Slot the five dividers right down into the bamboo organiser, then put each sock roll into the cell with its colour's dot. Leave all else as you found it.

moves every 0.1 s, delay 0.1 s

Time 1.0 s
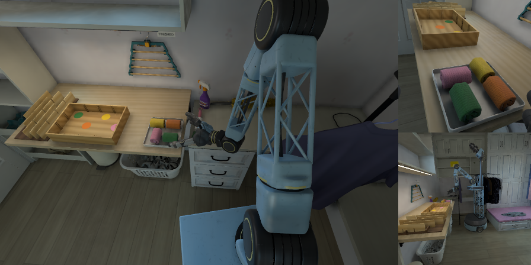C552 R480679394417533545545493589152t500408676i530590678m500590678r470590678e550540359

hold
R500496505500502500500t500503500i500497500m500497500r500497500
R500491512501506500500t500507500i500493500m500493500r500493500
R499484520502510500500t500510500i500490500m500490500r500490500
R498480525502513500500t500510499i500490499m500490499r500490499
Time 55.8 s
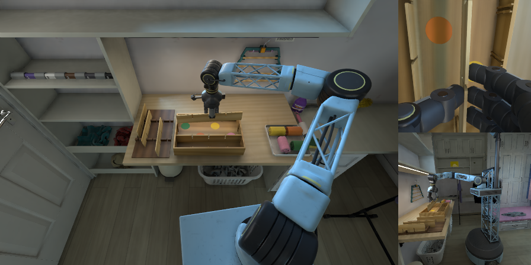C552 R519681427505599512499488599000t500489675i530510678m500510677r470511677e617595367

R499508500
R500509500
R500510500
R500510500
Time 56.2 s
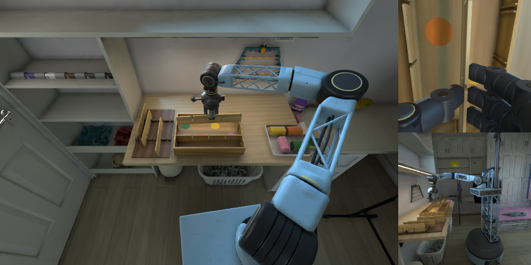C552 R519684427506599511500489599000t500489675i530510678m500510677r470511677e617596368

R499508500e500507502
R498504500e501506501
R499504500501500502500
R501506500501500503500
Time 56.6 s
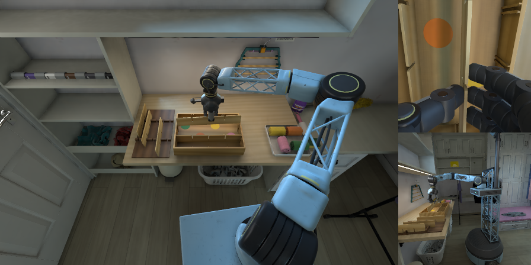C552 R518687427505599511500489599000t500489675i530510678m500510677r470511677e617599369

R503507499500500504500
R502506500500500504500
R501504500
hold
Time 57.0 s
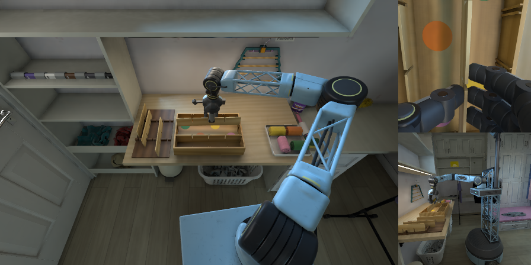C552 R519690427500599511500489599000t500489675i530510678m500510677r470511677e620602368

hold
hold
R500502500
R500505500
R500511500
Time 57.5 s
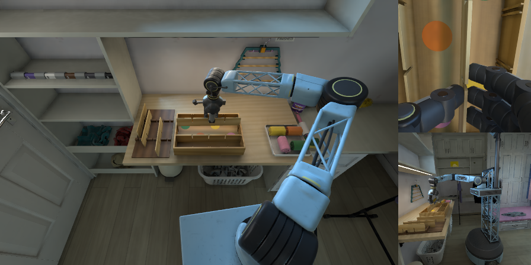C552 R519690427500599511500489599000t500489675i530510678m500510677r470511677e620602367

R500516500
R500520500
R500521500e500515503
R500519500
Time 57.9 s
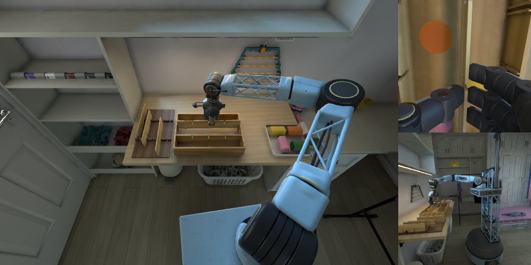C552 R519696427500599511500489599000t500489675i530510678m500510677r470511677e620605368

R501516500
R500509500t500527485r500484493
hold
hold
